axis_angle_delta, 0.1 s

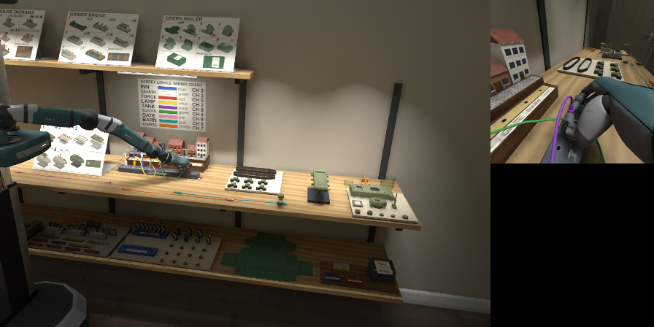R 681 544 45, 6 64 -76, 100 1 8, 1, tips 19 35 107, 18 57 108, 6 45 63. Base. Camera 1280 -1374 822, -12 93 -35, 99 15 4

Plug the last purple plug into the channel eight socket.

position: 0.1 0.0 -0.4; rotation: -0.10 0.77 0.63 0.2; gripper: 0.0; thumb: 0.1 1.9 -1.2; index: 0.4 -1.6 -1.1; middle: 0.0 0.0 0.0
base: 0.0 0.0 0.0
